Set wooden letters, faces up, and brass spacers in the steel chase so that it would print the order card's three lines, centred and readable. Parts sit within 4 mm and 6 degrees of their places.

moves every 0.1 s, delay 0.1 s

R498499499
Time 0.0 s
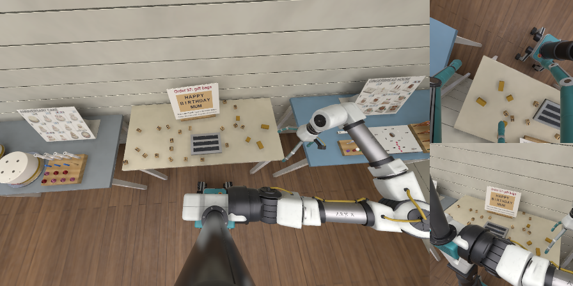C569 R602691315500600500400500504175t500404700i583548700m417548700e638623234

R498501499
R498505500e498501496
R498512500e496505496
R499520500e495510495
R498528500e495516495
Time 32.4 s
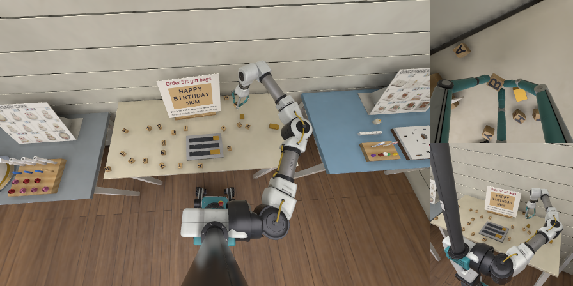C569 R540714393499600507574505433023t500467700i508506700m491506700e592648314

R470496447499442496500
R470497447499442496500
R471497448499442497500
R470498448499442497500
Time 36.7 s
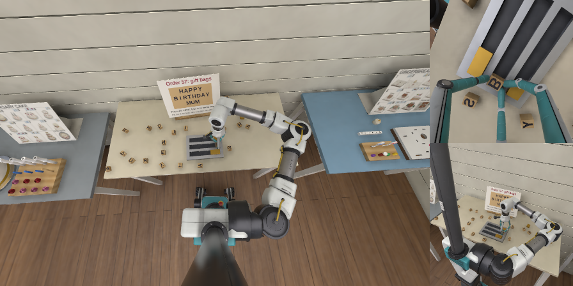C569 R506723335500600496494504600023t500466700i508505700m491505700e591655316

R499499499
Rt500496500i502501500m498501500
hold
Rt500495500
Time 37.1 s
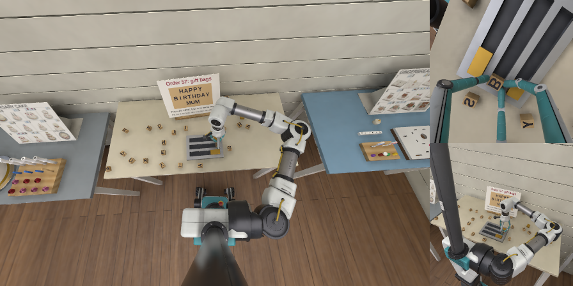C569 R506723335500600496494504600025t500464700i509506700m491506700e591654316

Rt500495500i502501500m498501500
R499499499t500498500i502501500m497501500
Rt500500499i502501500
Rt500502500i502501500m498501500
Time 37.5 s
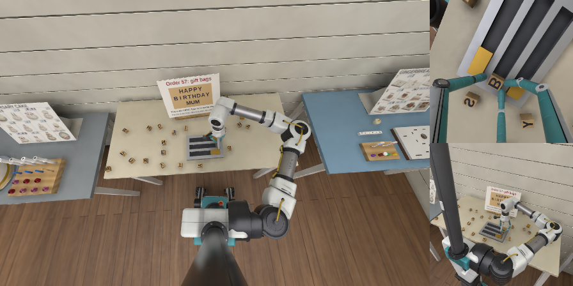C569 R506723335500600496494504600032t500460700i512507700m488507700e591654316

Rt500502500
Rt500501500
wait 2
R499489499
R501481500
R511479503500501500500
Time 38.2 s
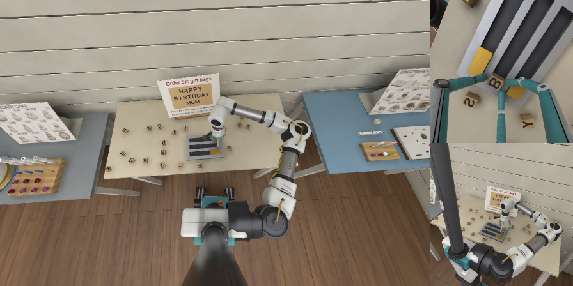C569 R506722335500600496494504600033t500462700i513508700m487508700e591653316

R524485508500502500500
R544490514500504500500
R560492520499505500500
R570493523499506500500e550497468
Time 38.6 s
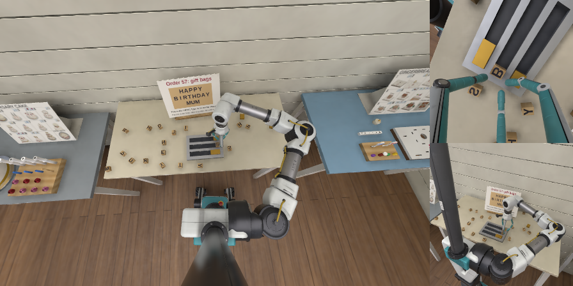C569 R512718337500600496496504600033t500462700i513508700m487508700e596652313

R574494525499506500500
R575495526500506500500
R575496526500506499500
R576497526500506499500
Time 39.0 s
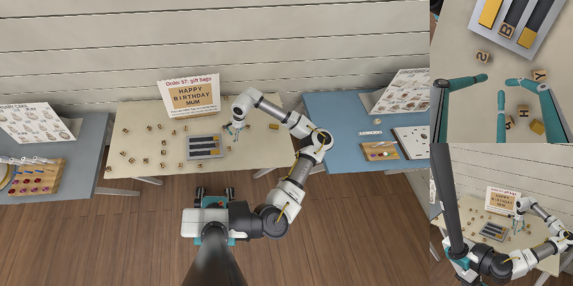C569 R538716346499600495503505600033t500462700i513508700m487508700e614651300

R576498525500507499500
R576499525500507499500
R576501525500506499500
R575502525499506499500e517499480
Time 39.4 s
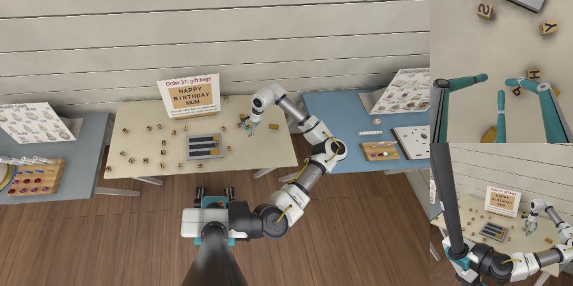C569 R562715354499600494510506599033t500462700i513508700m487508700e622652290

R576504525499506499500
R575504525500506499500
R574505525500506499500
R564505521500505499500
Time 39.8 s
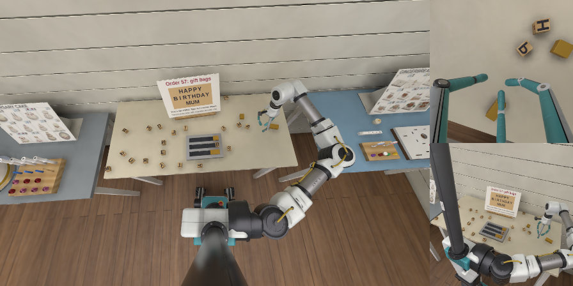C569 R586717361498600493517507598033t500462700i513508700m487508700e626652286

R551504517500504499500
R531501510
R515499504501502499500
hold
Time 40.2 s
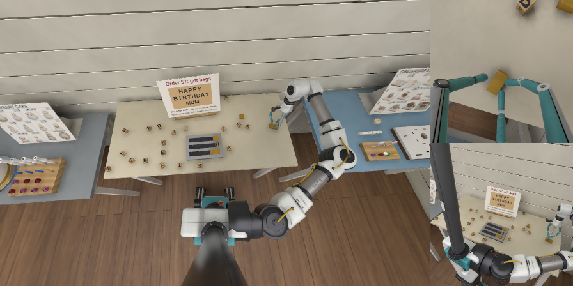C569 R602719366498600493521508598033t500462700i513508700m487508700e626652285

hold
hold
hold
hold
hold
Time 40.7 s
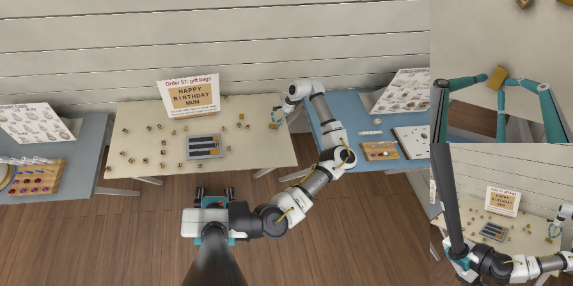C569 R602718366499600493522507597033t500462700i513508700m487508700e626652285

R498498499
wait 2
R499502500
R499506501
R499514501
R499519501
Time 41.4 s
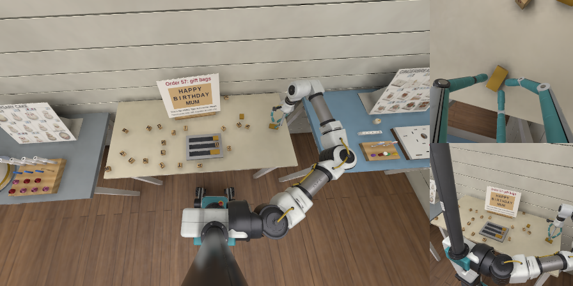C569 R602720367499600493522507597033t500462700i513508700m487508700e626653285

R499519500
R500515499
R499508499
hold
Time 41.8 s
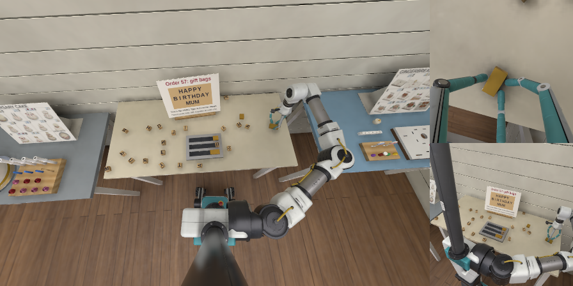C569 R603726367499600493522507597033t500462700i513508700m487508700e626655285

hold
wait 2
Rt500510500i493496500m507496500
hold
Rt500510499i494496499m507496499
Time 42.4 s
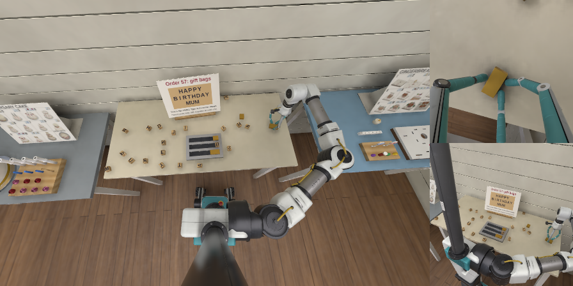C569 R602726367499600493522507597030t500463700i512507700m488507700e626655285

Rt500512498i494495498m507495498
Rt500513498i493492497m508493497
Rt500514497i492490496m508491497
R499499499t500514497i492488496m507489496
Ri493486495m506487496
